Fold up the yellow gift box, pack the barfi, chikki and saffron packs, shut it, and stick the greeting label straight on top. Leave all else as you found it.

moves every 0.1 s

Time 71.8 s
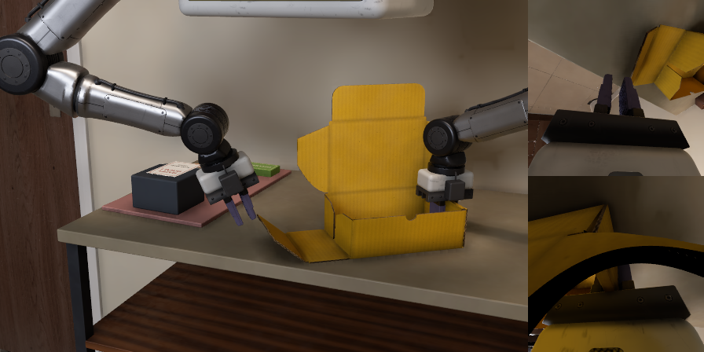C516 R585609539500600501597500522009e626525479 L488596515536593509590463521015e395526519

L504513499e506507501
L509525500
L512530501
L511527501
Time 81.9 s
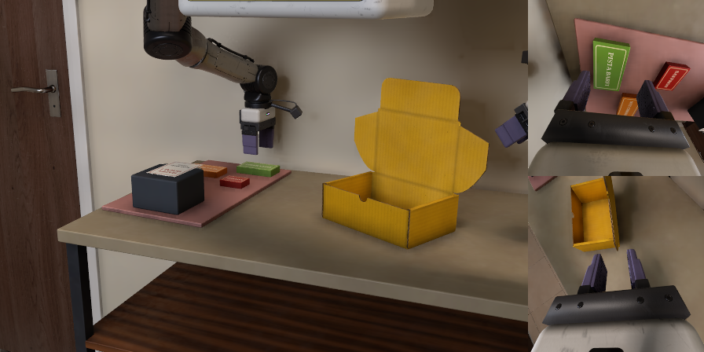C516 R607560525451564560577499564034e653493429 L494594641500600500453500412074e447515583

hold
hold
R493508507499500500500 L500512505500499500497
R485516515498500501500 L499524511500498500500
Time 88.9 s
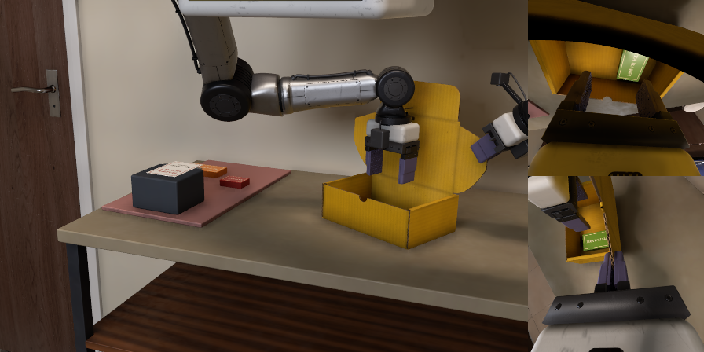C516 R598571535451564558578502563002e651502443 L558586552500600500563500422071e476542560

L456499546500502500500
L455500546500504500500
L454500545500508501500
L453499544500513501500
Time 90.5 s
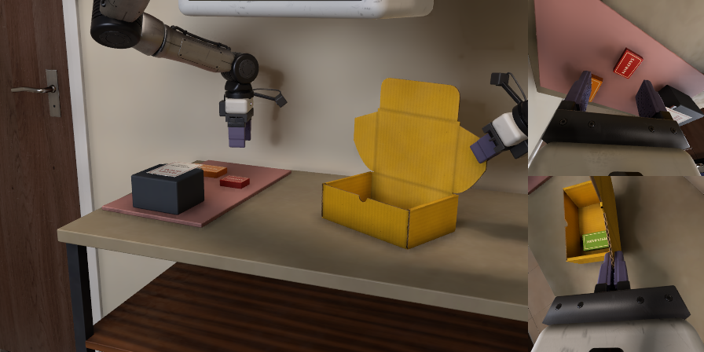C516 R598571535451564558578502563002e651502443 L480586625500600500481500402071e422508576

L452501541500519500500
L452504541500519500500
L461515533500516500500
L478529518500510500500e518511504
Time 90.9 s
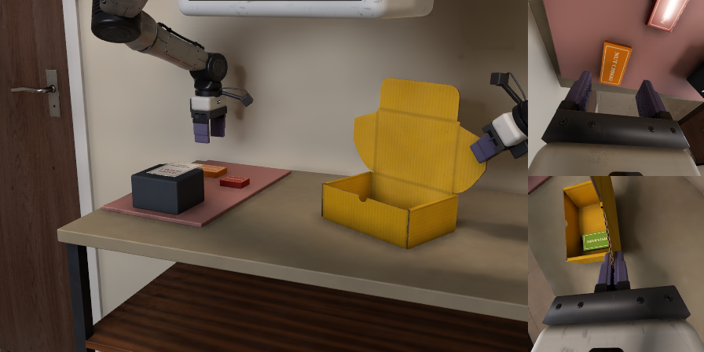C516 R598571535451564558578502563002e651502443 L461588641500600500457500410071e423507578

L493530506
L499517501
L500505500
hold
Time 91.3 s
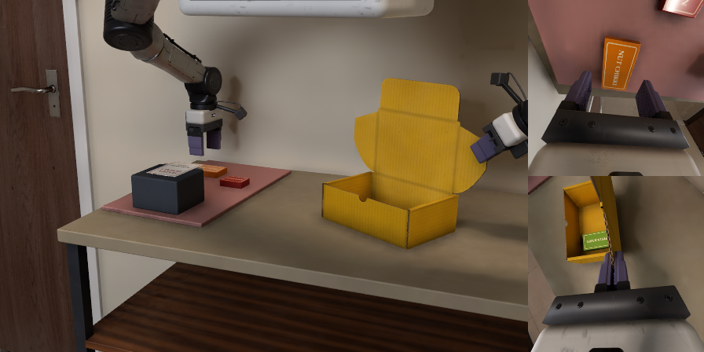C516 R598571535451564558578502563002e651502443 L459596643500600500454500411071e428510578

hold
L500512498501500500497
L500524497500499500497
L500530496
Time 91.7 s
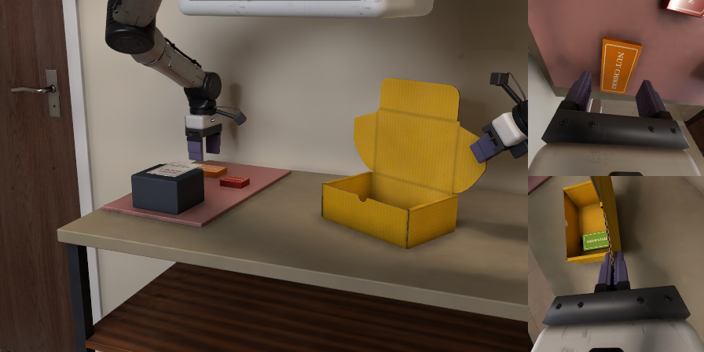C516 R598571535451564559578502563002e651502443 L459600642500600500454500411068e430513578

L501527498500499500500
L500520500
L500514500
hold
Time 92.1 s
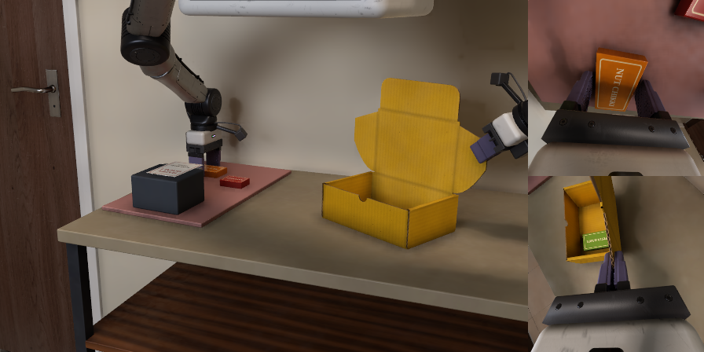C516 R598571535451564558578502563002e651502443 L459609642500600500455500411068e437518578

L500502500
hold
L500500500500500500483
hold
hold
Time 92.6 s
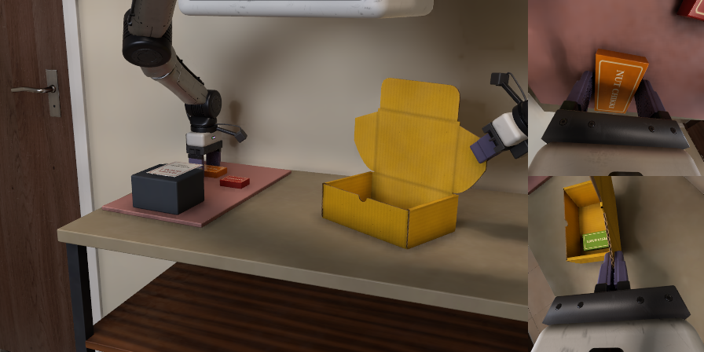C516 R598571535451564558578502563002e651502443 L459610642500600500455500411068e437519577

hold
hold
hold
hold
hold
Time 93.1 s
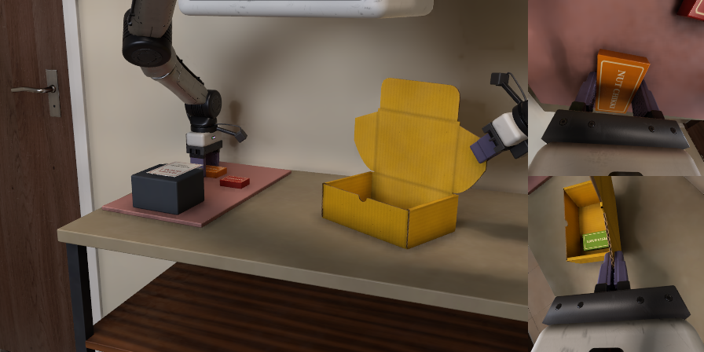C516 R598571535451564558578502563002e651502443 L459610642500600500455500411054e437519577

L500482500
L501463499
L505448496500497500500
L515447488500494500500
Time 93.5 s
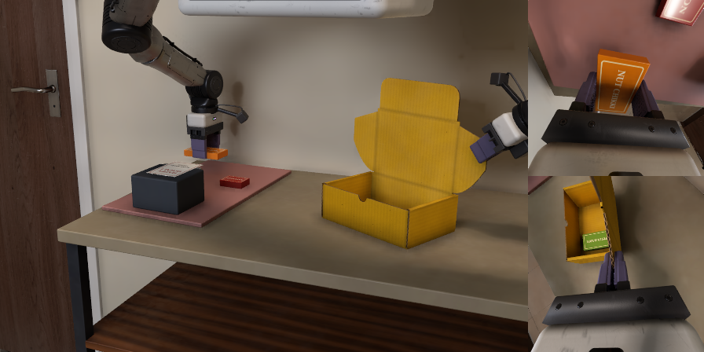C516 R598571535451564558578502563002e651502443 L461594641500600500457500410054e427512578

L530462475500489500500e476479499
L542481464500484500500
L550494458499481500500
L551498457499480500500
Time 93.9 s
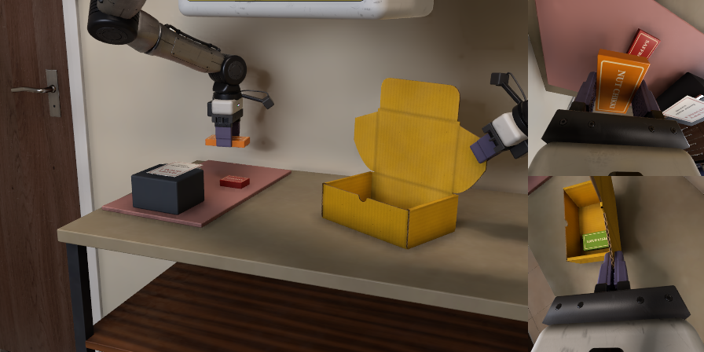C516 R598571535451564558578502563002e651502443 L478587626499600500479500402054e421507577

L551500458500480500500
L550500458500481499500
L550499458500481499500
L549499458499481500500
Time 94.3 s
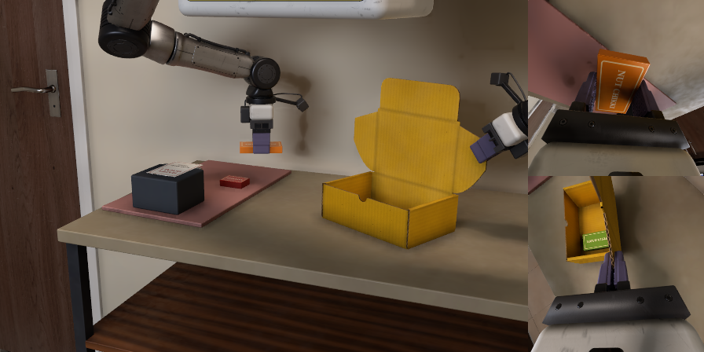C516 R598571535451564558578502563002e651502443 L498587608500600501506501400054e426514576

L550500458499480500500
L550500459500480500500
L550500458500481500500
L550500458500481500500e536523495
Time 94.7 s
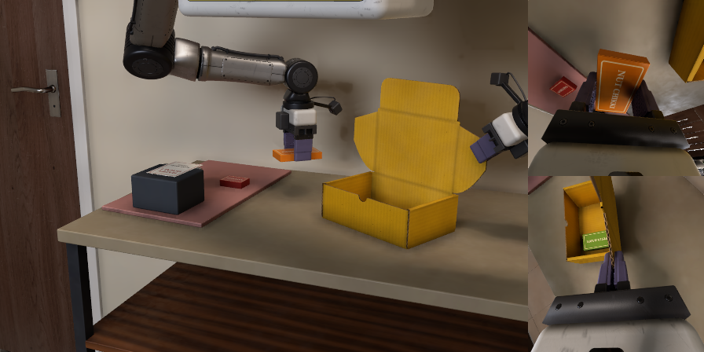C516 R598571535451564558578502563002e651502443 L519587590499600500533500406054e438524574

L549500459500481500500
L549499459500481500500
L549500457499482499500
L549501457499485499500
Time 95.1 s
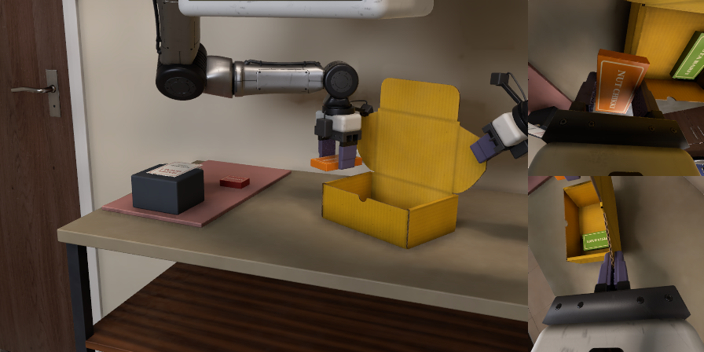C516 R598571535451564558578502563002e651502443 L539587572500600500557500418054e455534569

L547505459500490500500
L543511462
L528527474500499500500
L512542488
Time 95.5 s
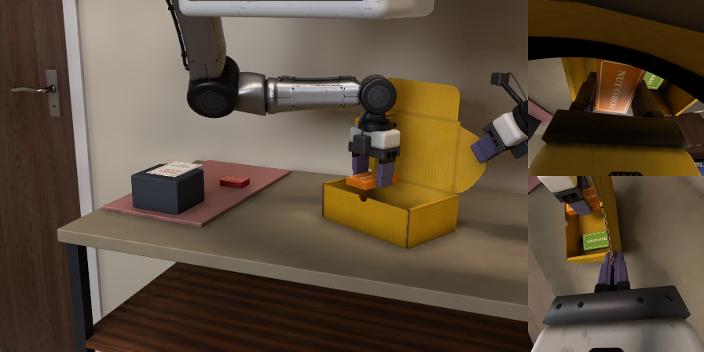C516 R598571535451564558578502563002e651502443 L554594559500600500562500422054e472542561

L501548497
L499544500
L499531501e504504494
L499519501e503501498
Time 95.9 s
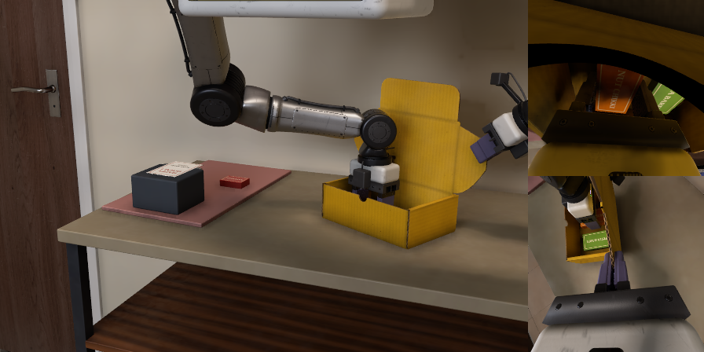C516 R598571535451564558578502563002e651502443 L554610558500600500562500422054e474545556

L499508501
hold
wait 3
L500501500500499500510
hold
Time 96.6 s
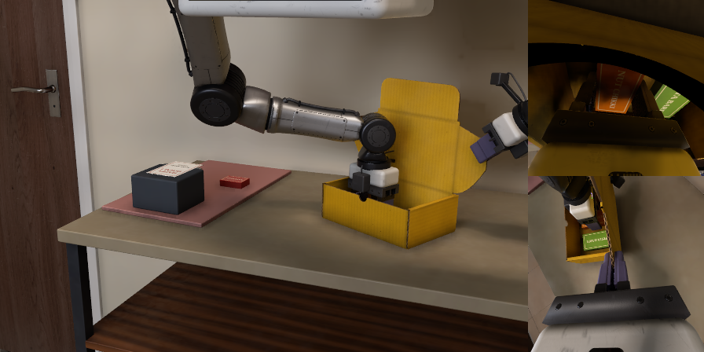C516 R598571535451564558578502563002e651502443 L554612559500600500562500422054e475545556

L500501500500500500500
hold
hold
hold
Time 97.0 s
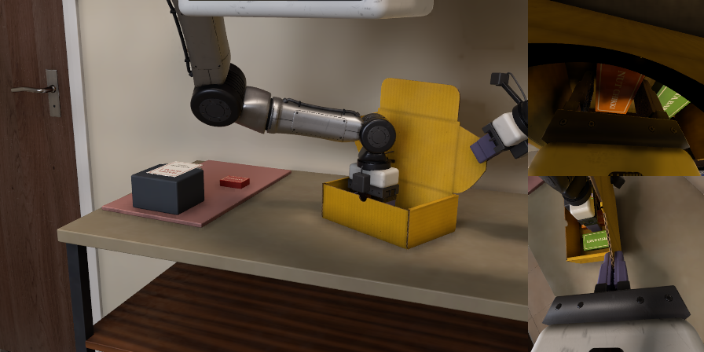C516 R598571535451564559578502563002e651502443 L554612559500600500562500422064e475545556

L500490500
L500473500
L500456502
L499445502
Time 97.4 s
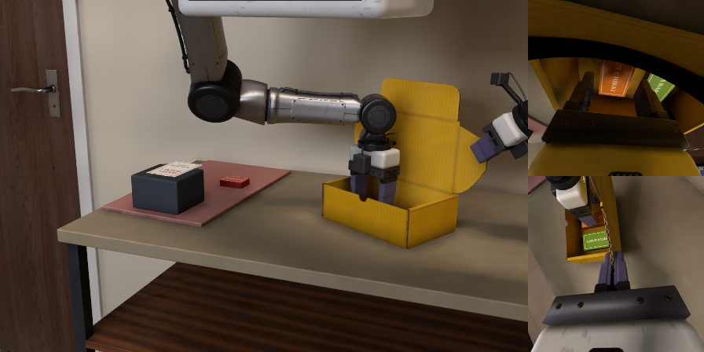C516 R598571535451564558578502563002e651502443 L554599559500600500562500422064e473543558

L489449510500500500497
L474465524500501500500
L459484535500506501500
L452494539500513501500
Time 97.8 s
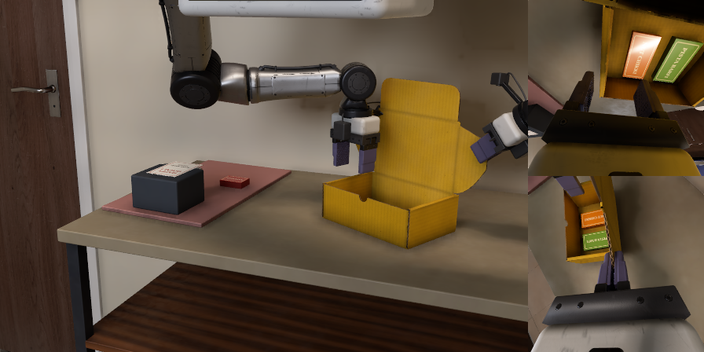C516 R598571535451564559578502563002e651502443 L542586569500600500557500418062e463538566

L449498539500519500500e453474520
L449499537500523500500
L448499537500526500500
L448500535499527500500
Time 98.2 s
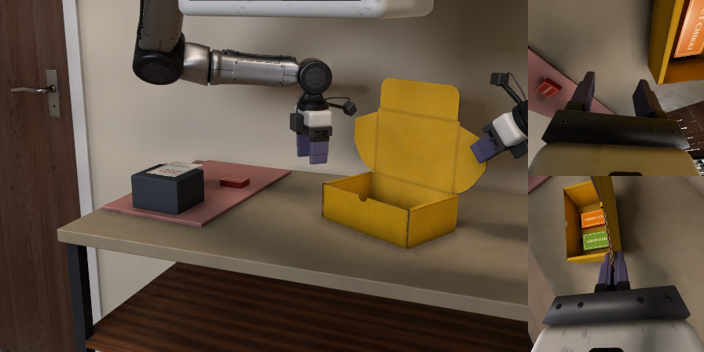C516 R598571535451564559578502563002e651502443 L521586585500600500527500404061e443527573

L447500536500527500500
L448500536500527500500
L449499536500527501500
L448499537500527501500
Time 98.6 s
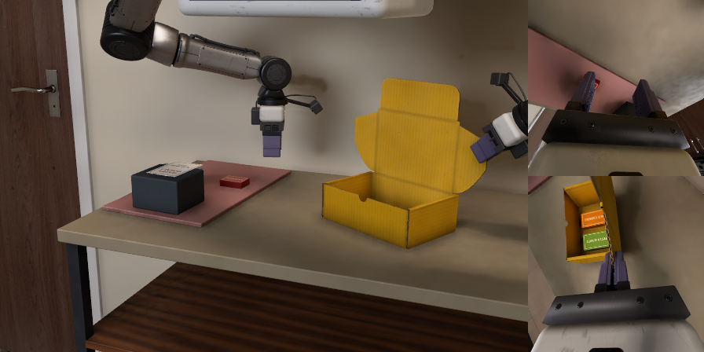C516 R598571535451564559578502563002e651502443 L499586600500600500488500401061e428515576

L448501536500527500500
L449505535500527500500
L459515528501522500500
L475528517501514500500
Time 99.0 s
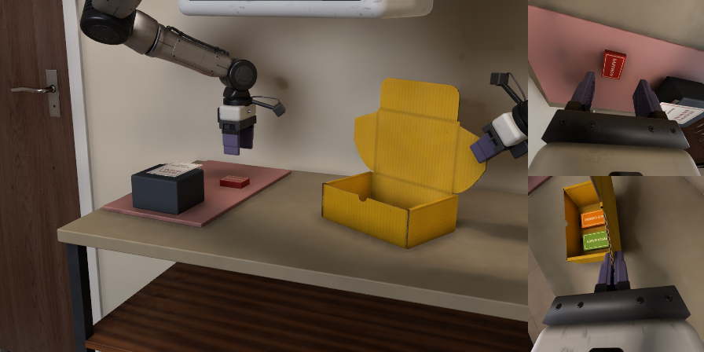C516 R598571535451564559578502563002e651502443 L481590614500600500456500410061e419507575

L490530506500506500500
L499517500
hold
hold
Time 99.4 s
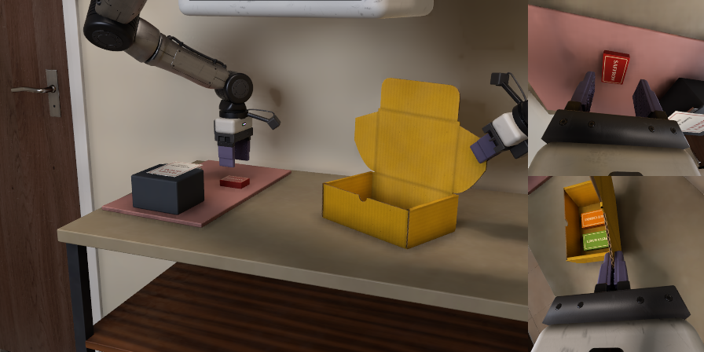C516 R598571535451564558578502563002e651502443 L479596615500600500454500411061e420510574

hold
L500512501500499500497
L499524502500499500497
L499530501500499500500
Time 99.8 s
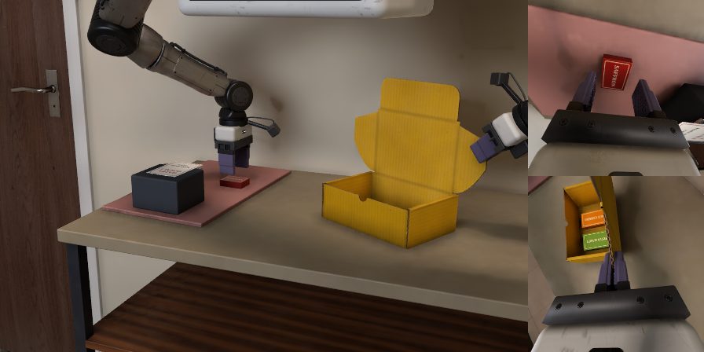C516 R598571535451564559578502563002e651502443 L479602615500600500454500411058e422512574

L500527501
L500520501
L500513500
L500506500
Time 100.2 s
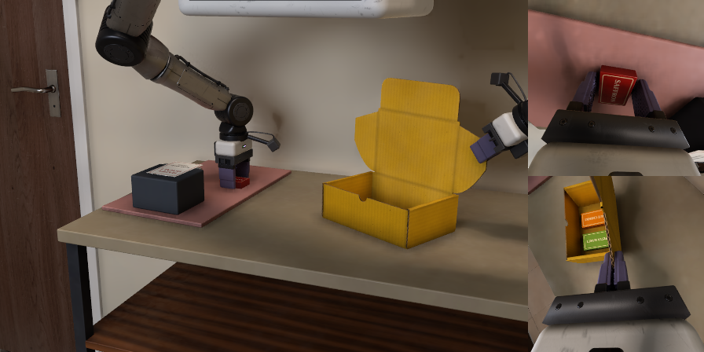C516 R598571535451564558578502563002e651502443 L479610615500600500455500411058e426517573

L500502500
hold
L500500500500500500483
hold
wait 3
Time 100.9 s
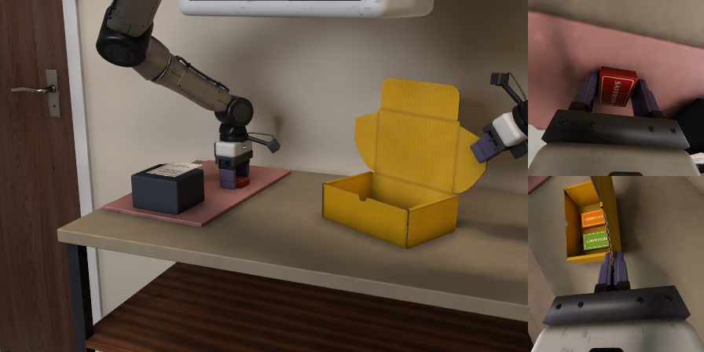C516 R598571535451564558578502563002e651502443 L479610615500600500455500411051e427518573

hold
hold
hold
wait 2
L500483500
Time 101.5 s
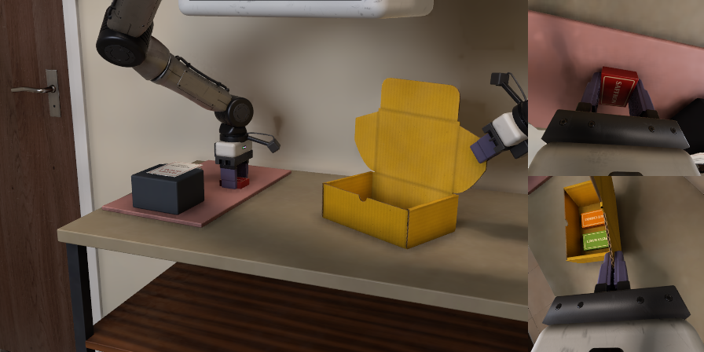C516 R598571535451564558578502563002e651502443 L479610615500600500455500411044e427518573

L501465500500499500500
L504450498500497500500e481473507
L512449492500494500500
L527462481500487500500
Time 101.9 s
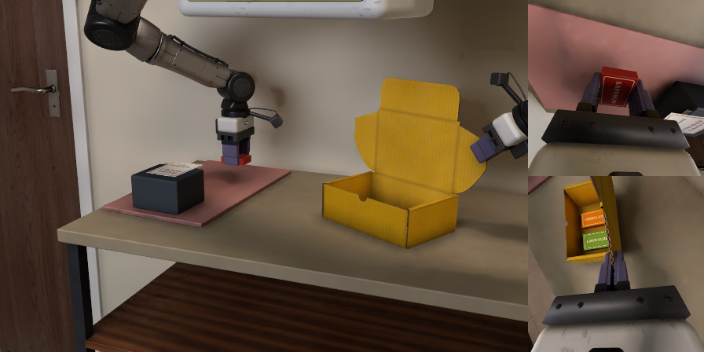C516 R598571535451564558578502563002e651502443 L481592614500600501459501409044e420509575

L541479471499480500500
L549493466499476500500
L551498465500474500500
L550500465500474500500
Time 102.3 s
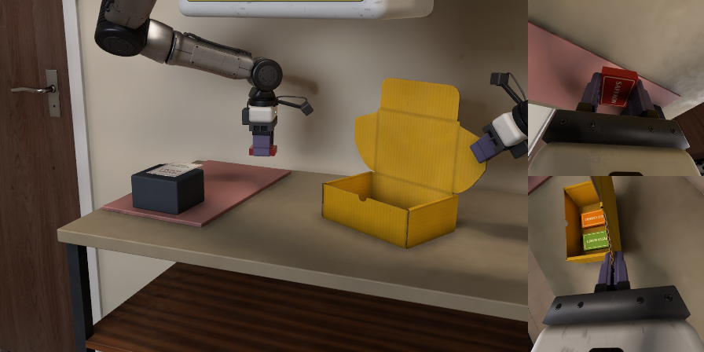C516 R598571535451564558578502563002e651502443 L499587601500600500489500401044e426514576

L550500465500474500500
L550500466500475500500
L550500465500475500500
L550500465499475500500
